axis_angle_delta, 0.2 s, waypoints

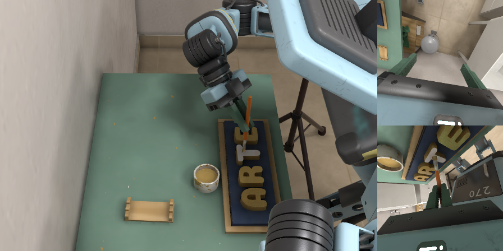R 353 -72 130, -51 51 -69, -72 -70 1, 9. L 394 477 330, 0 0 -100, 0 100 0, 110. Base. Camera 525 749 1016, -3 -68 -73, -100 2 2

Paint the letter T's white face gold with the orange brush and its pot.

right position: 1.0 0.6 0.0; rotation: -0.39 0.92 0.10 0.4; gripper: 0.0
left position: 0.1 0.2 -0.1
base: 0.0 0.0 0.0
